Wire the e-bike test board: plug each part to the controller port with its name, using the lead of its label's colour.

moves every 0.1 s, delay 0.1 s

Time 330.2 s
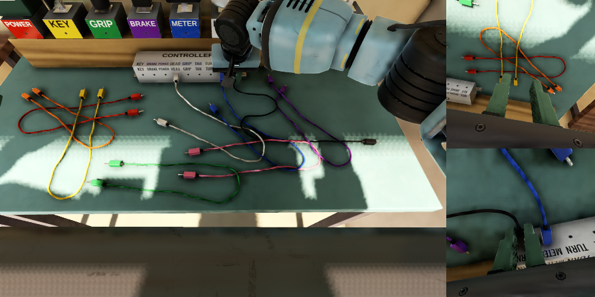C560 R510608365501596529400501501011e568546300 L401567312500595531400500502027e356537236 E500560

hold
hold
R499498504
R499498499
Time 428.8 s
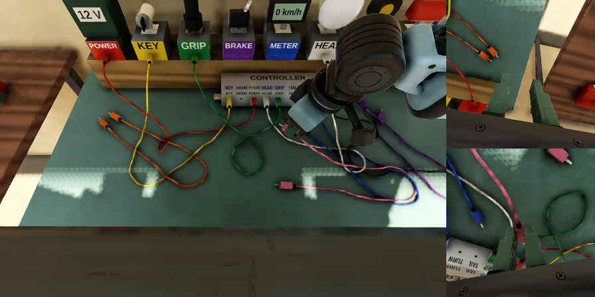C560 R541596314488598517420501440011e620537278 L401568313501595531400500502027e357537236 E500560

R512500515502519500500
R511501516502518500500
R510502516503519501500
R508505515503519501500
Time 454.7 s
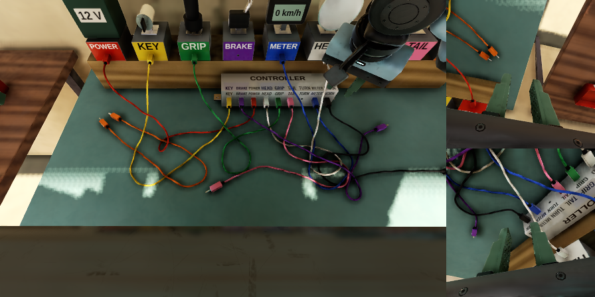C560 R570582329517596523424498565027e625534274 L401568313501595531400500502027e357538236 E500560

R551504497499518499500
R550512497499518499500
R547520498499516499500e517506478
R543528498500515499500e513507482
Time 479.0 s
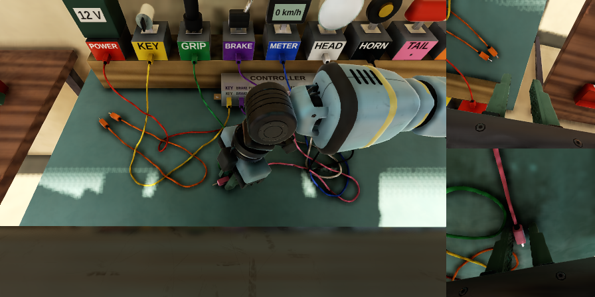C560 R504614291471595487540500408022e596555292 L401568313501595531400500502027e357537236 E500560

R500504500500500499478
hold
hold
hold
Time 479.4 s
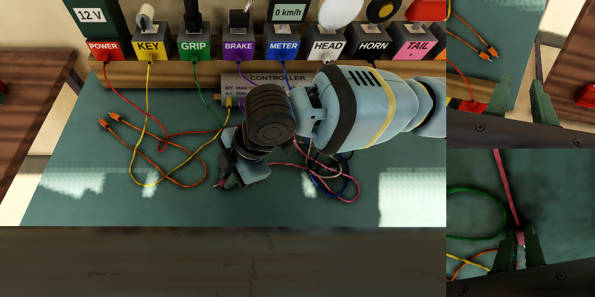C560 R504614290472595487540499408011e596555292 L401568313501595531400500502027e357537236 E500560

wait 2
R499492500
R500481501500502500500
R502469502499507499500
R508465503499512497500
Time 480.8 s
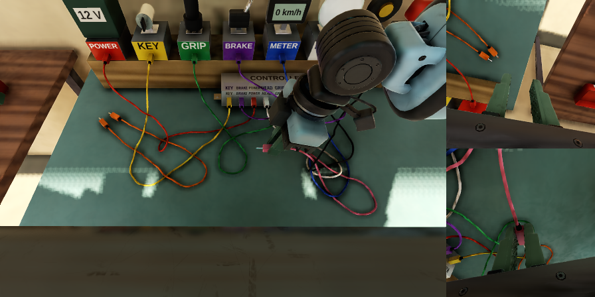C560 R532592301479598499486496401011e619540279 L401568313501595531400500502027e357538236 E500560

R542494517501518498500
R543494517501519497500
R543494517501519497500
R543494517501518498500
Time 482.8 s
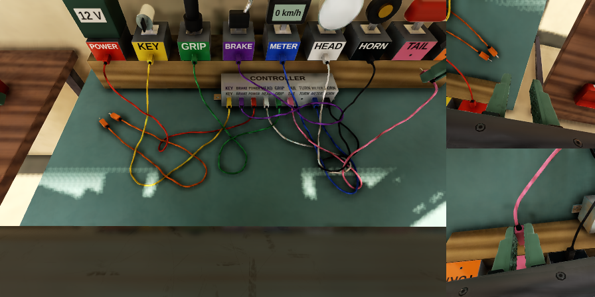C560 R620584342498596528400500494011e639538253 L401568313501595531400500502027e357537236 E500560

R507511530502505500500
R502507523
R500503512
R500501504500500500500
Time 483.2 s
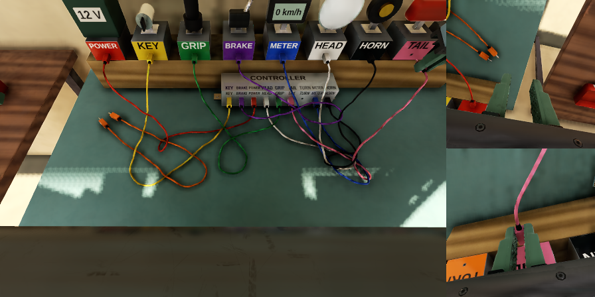C560 R623587353500595530400500501011e635538261 L401568313501595531400500502027e357537236 E500560

R500500500
hold
hold
R500500503
R500500507
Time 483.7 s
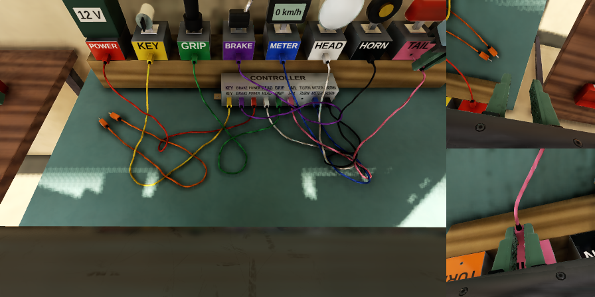C560 R623587354500595530400500501011e635538261 L401568313501595531400500502027e357537236 E500560

R499500508
R499500507
R500500508
R500500510
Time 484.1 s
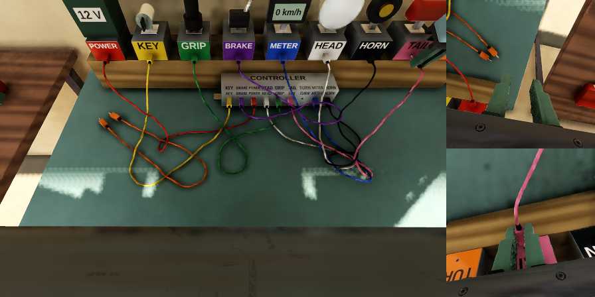C560 R623587357500596530400499501011e632538265 L401568313501595531400500502027e357537236 E500560

hold
R500500506
hold
hold
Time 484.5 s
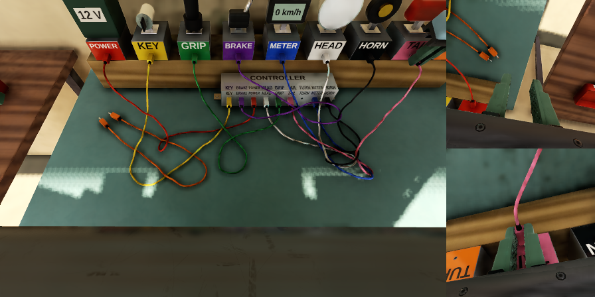C560 R623587359500596529400499501011e631538267 L401568313501595531400500502027e357538237 E500560

R500500511503500500500
R500501517505500500500
R500501519
R501501521506500499500
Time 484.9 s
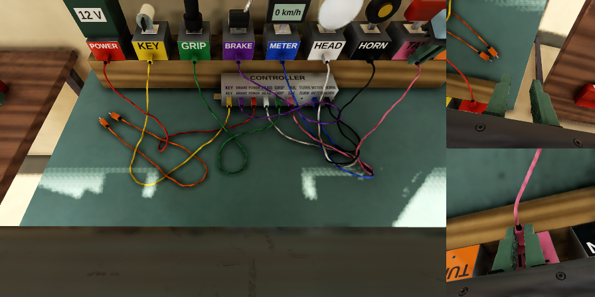C560 R623588360499596529400499500011e630539269 L401568313501595531400500502027e357538237 E500560

hold
R501501516
R501500509503500500500
R500500503502500500500
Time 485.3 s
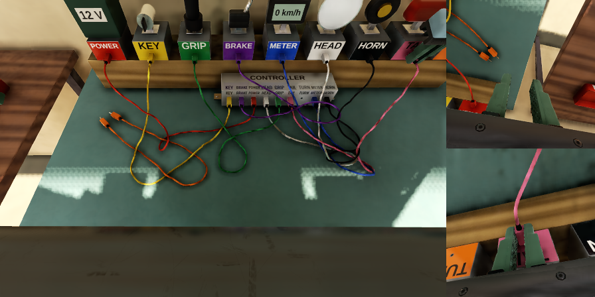C560 R623588361499595530400499500011e630539269 L401568313501595531400500502027e357538238 E500560

R500500502
R500500503501500500500
hold
hold
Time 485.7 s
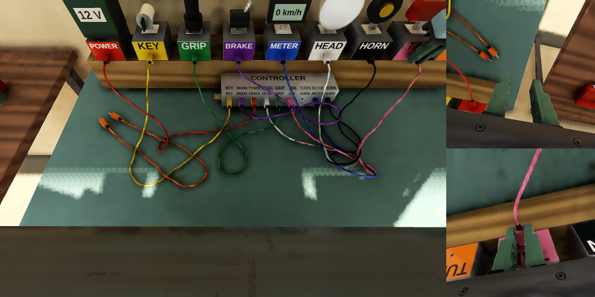C560 R623587360500595530400499501011e631539267 L401568313501595531400500502027e357537237 E500560

R499500501
R500500500501500500510
R500500499501500500509
hold
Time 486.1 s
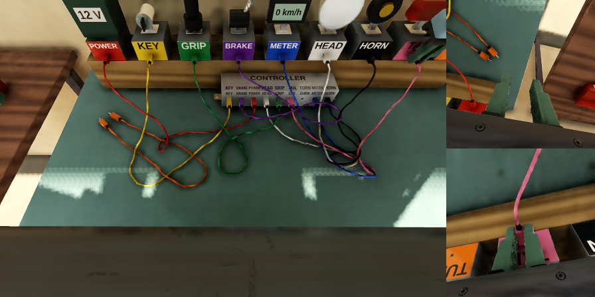C560 R623587360500595530400499501021e631539266 L401568313501595531400500502027e357537236 E500560

hold
hold
hold
R500490496
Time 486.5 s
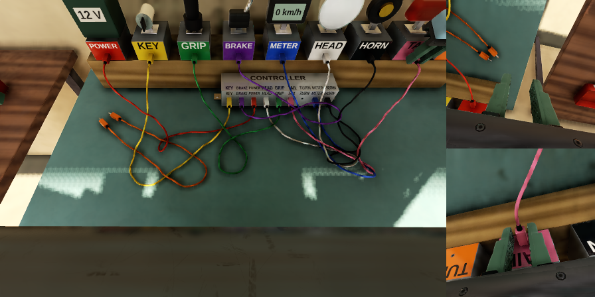C560 R623587360500595531400499501020e631539266 L401568313501595531400500502027e357537236 E500560

R500481490e506490492
R500479478
R498483466499501500500
R487489460
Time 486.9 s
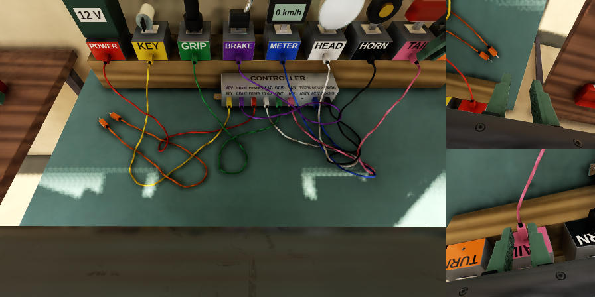C560 R623580351500595531400500501020e636536259 L401568313501595531400500502027e357537236 E500560

R474496461499501501507
R461502469498501501500
R452505478
R447506485498500500500e495497510
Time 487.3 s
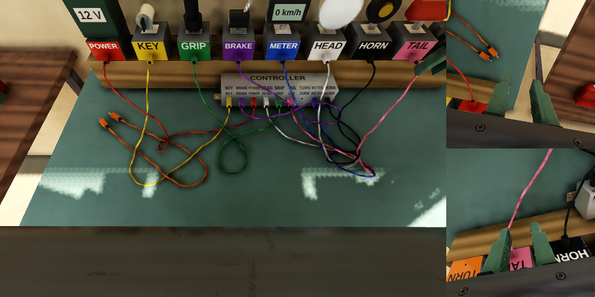C560 R608579338500596529400500503027e640537252 L401568313501595531400500502027e357537236 E500560

R447505487
R447502488499501500500
R447502488499501501500
R447501489499501501500
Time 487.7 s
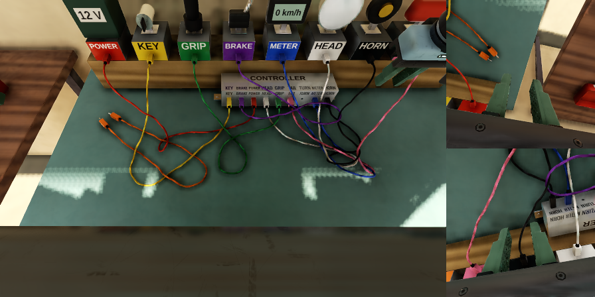C560 R585581333501596528400500504027e635536260 L401568313501595531400500502027e357537236 E500560

R448501489e480494527
R446502489498500500500
R447504489
R448508490499501501500
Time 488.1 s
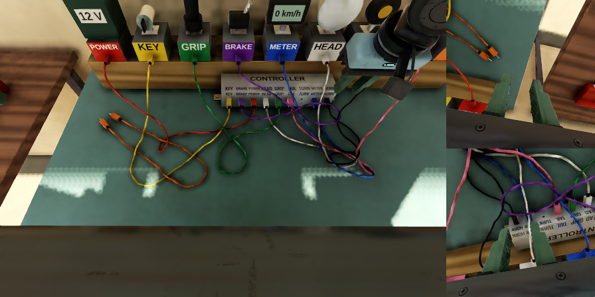C560 R562582328501597526400500504027e626535272 L401569313501595531400500502027e357538236 E500560

R448509490499501501500e470501529
R449511490e466500529
R449511490499501500500e463502528
R448512489e459503527
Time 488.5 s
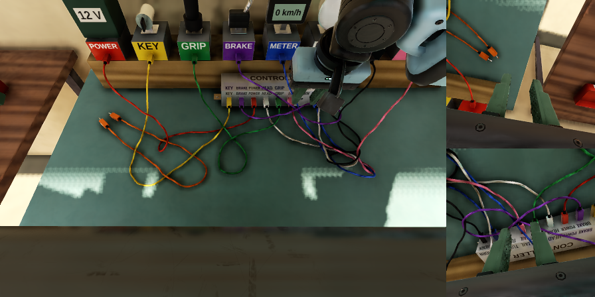C560 R540586324501597525400500506027e612535285 L401568313501595531400500502027e357537236 E500560

R448512489499501500500
R449512489
R450510490499500501500
R448510489499500501500e454504516
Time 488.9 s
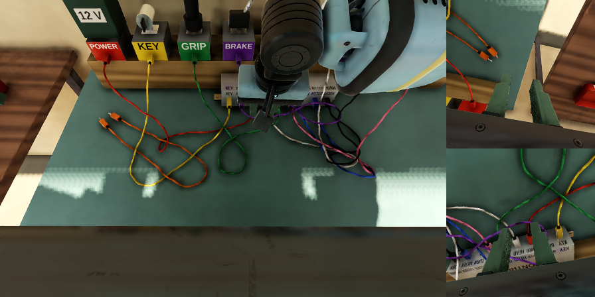C560 R518591320502597523400500507027e593538295 L401568313501595531400500502027e357538236 E500560

R447508489499501500500
R447507489499501500500
R448507489
R448507489499501501500e449504503
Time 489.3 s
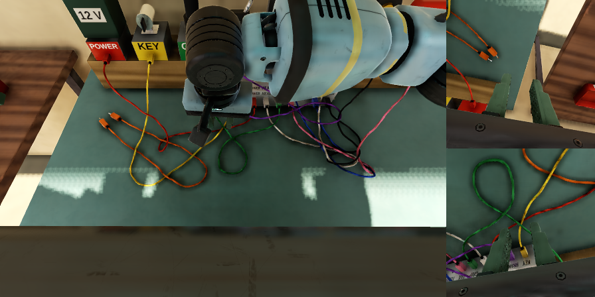C560 R496595315502598522400500508027e572540300 L401568313501595531400500502027e357537236 E500560

R449507490e449502500
R452506491
R457505491499500500500
R467504493
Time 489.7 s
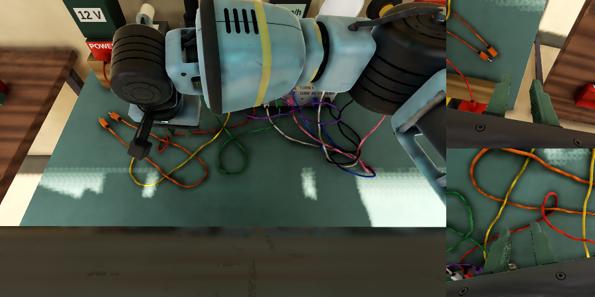C560 R475597311502598520400500510027e551541299 L401568313501595531400500502027e357537236 E500560

R477503495
R489502498
hold
R500500500
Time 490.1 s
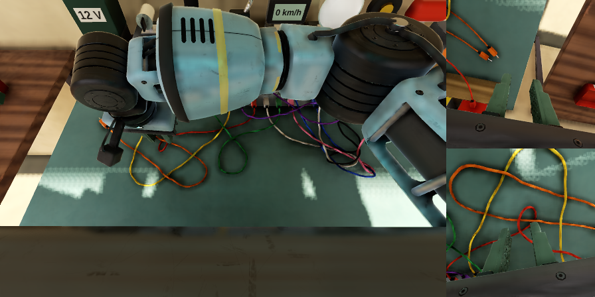C560 R469598310502598520400500510027e544542298 L401568313501595531400500502027e357537236 E500560

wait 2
B498496500
B494489500
B490481500
B487474500
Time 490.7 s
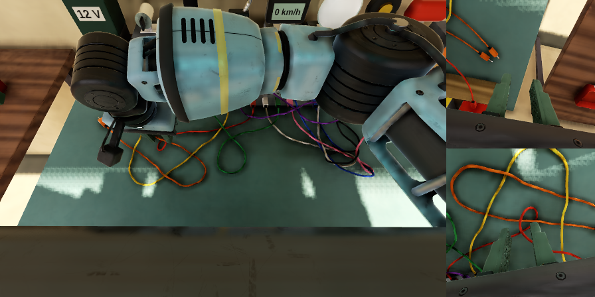C560 R469598310502598520400500510027e546542296 L401568313501595531400501502027e359537235 E500560

B486470499
B485468499
B485468500
B486471500
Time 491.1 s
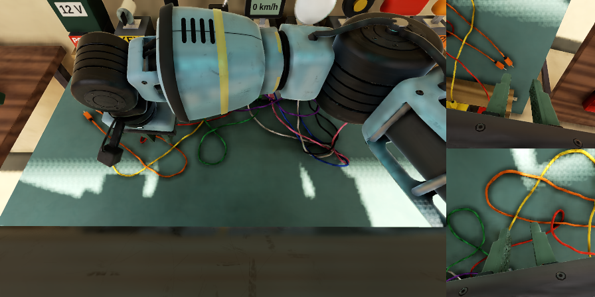C560 R469598310502598520400500509027e546542297 L401568313501595531400500502027e358537235 E500560

B488476500
B491483500
B495491500
hold
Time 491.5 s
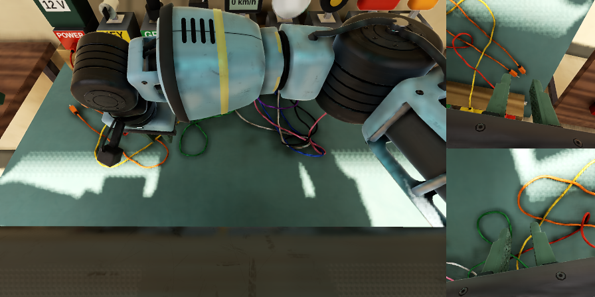C560 R468598310502598520400500509027e544542298 L401568313501595531400500502027e356537236 E500560

hold
hold
hold
hold
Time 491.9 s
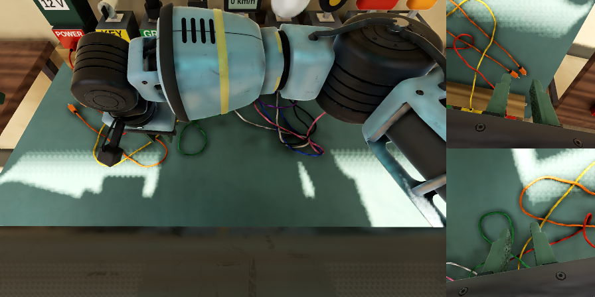C560 R469598310502598520400500510027e545542297 L401568313501595531400500502027e357537236 E500560

hold
hold
R498507499498500500500
R497514499497501500500
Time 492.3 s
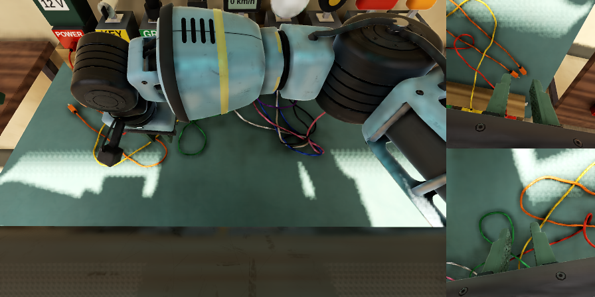C560 R469598310502598520400500509027e544543297 L401568313501595531400500502027e357537236 E500560

R497519499496502500500
R498522499495502501500
R499524499495501501500
R500523500495501500500
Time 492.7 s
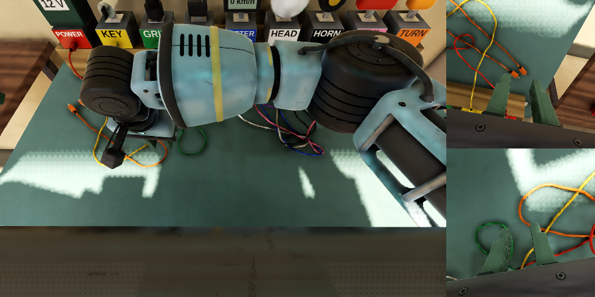C560 R467607309502599513401500512027e543549297 L401568313501595531400500502027e357537236 E500560

R500518500497501500500
R500513500
R500510500
R500507500
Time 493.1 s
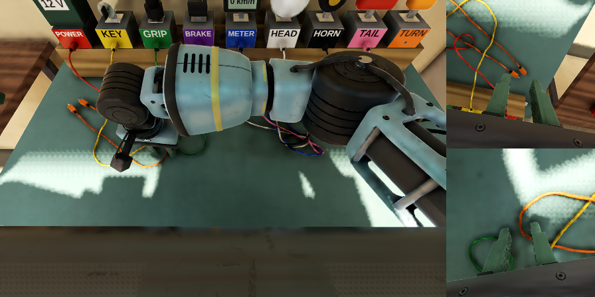C560 R467614309502600509401501513027e543553296 L401568313501595531400500502027e357537236 E500560

hold
R500502500500500500473
hold
hold
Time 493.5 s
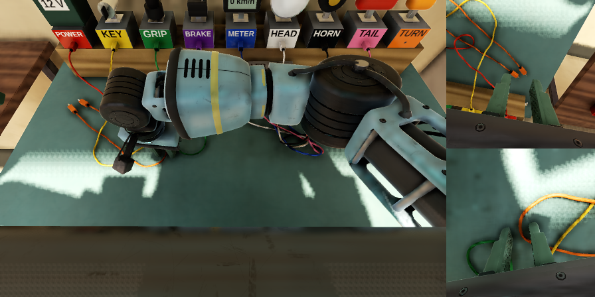C560 R467615309501600509401500513010e543554296 L401568313501595531400500502027e357537236 E500560

hold
hold
hold
R503497498
R506493494e506493503
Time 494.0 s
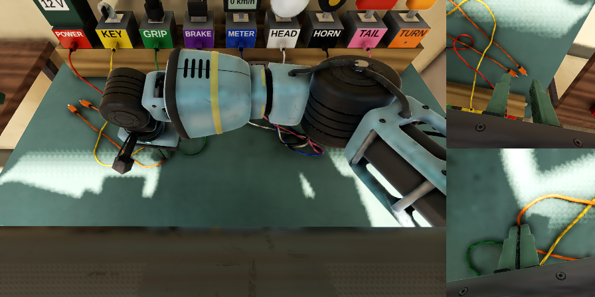C560 R467615309501600509401500513002e543553296 L401568313501595531400500502027e357537236 E500560

R509488490
R513487486499500500500
R517489482498500500500
R520492480497500500500
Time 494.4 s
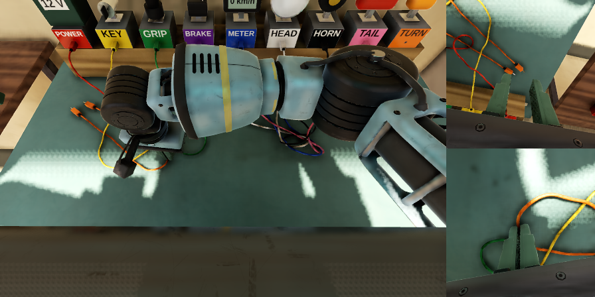C560 R472610304501600509401500513002e549551298 L401568313501595531400500502027e357537236 E500560

R521494479497499500500
R521496479497499500500
R521498479497500500500
R523498480497500500500e521499502
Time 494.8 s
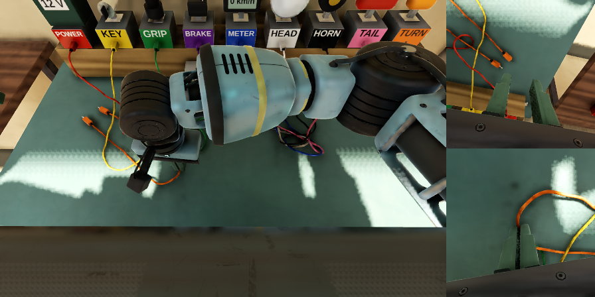C560 R481608295501600505401500512002e558551299 L401568313501595531400500502027e357537236 E500560

R524498482497499500500
R525499484497499500500
R526499485497500500500
R528499488497500500500
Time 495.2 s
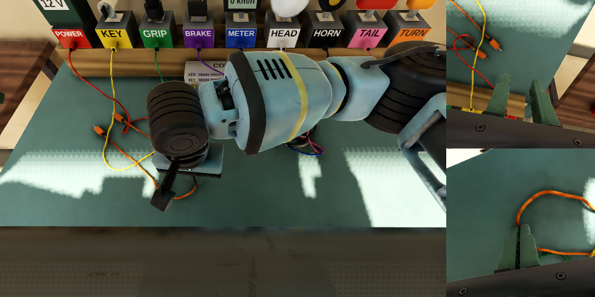C560 R491607287500600501401500511002e568552299 L401568313501595531400500502027e357537236 E500560

R529500490497500500500
R529501492497499500500
R529501494497499500500
R529501496e529497494
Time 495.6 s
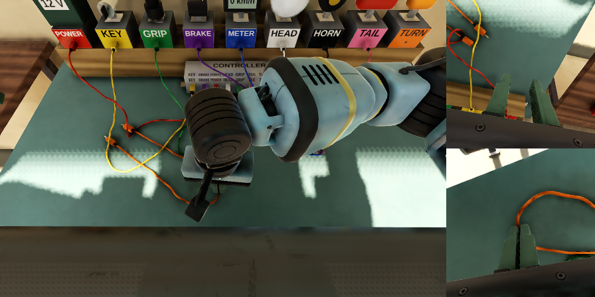C560 R503607283500600497401500510002e581553297 L401568313501595531400500502027e357537236 E500560

R529501497498500500500
R529500497497500500500
R528501497497499499500
R525501498498499499500
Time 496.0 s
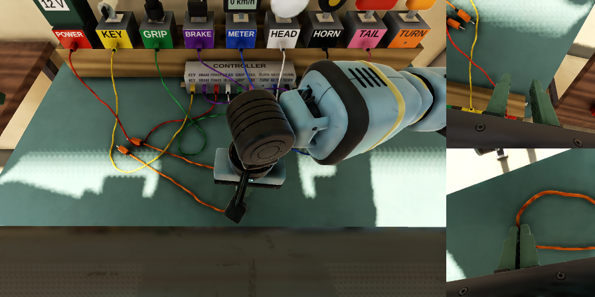C560 R516608282499600494401500510002e594552293 L401568313501595531400500502027e357537236 E500560

R519501498498500500500
R513500499
R507500500
hold
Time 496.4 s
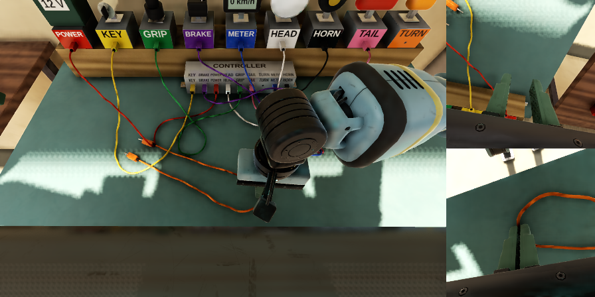C560 R523608281499600492400500510002e600552290 L401568313501595531400500502027e357537236 E500560

hold
hold
hold
R505500500
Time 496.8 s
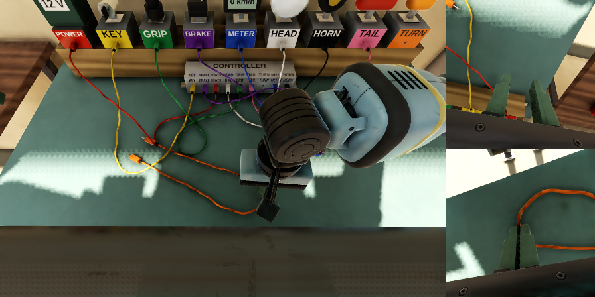C560 R523608281500600492400500509002e600552290 L401568313501595531400500502027e357537236 E500560

R510500500
R515500500
R518500499499500500500
R521500499
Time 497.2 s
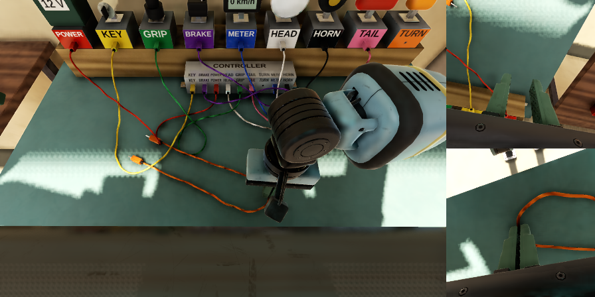C560 R528608281499600492400500509002e607552287 L401568313501595531400500502027e357537236 E500560

R522500499498500500500
R523500500498500500500
R523500500498500500500
R523500499498500500500e522494484
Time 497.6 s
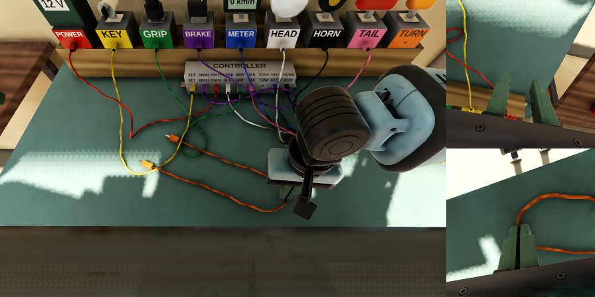C560 R538608281499599489400500509002e616551281 L401568313501595531400500502027e357537236 E500560

R523501499497500500500
R522500500
R519500500498500500500
R514500499
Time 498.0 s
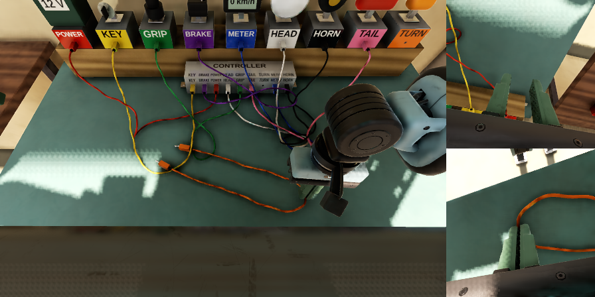C560 R547608280499599486400500509002e624550273 L401568313501595531400500502027e357537236 E500560

R510500499
R506500500
hold
hold
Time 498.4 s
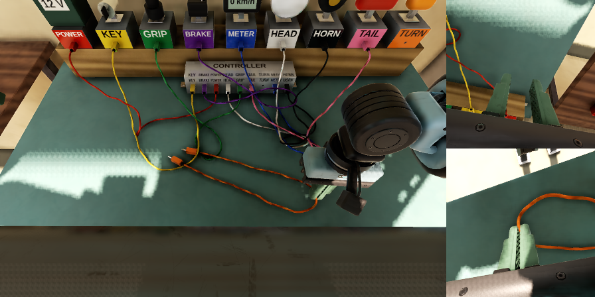C560 R551608280499599485400500509002e626549271 L401568313501595531400500502027e357537236 E500560

hold
R505500500
R512500500
R520500500
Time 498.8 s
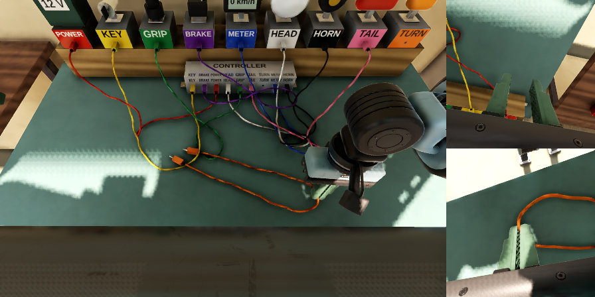C560 R553608280499599485400500509002e628549269 L401568313501595531400500502027e357537236 E500560

R525500499
R529500499501500499500
R530501500502500499500
R531501500503500500500
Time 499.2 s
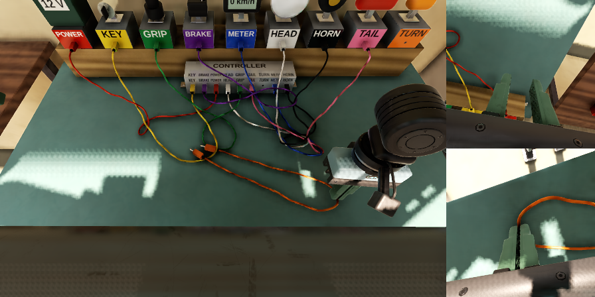C560 R565608280499599486400500509002e636547258 L401568313501595531400500502027e357537236 E500560

R531501500503500500500
R532501500502500499500
R531503501502500499500
R531505502502500499500
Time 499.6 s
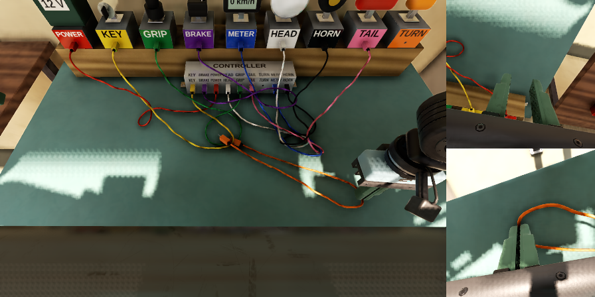C560 R578609280499600490400500509002e643545244 L401568313501595531400500502027e357537236 E500560

R530507502502500500500
R527509502502500500500
R523510503503500500500
R518508503
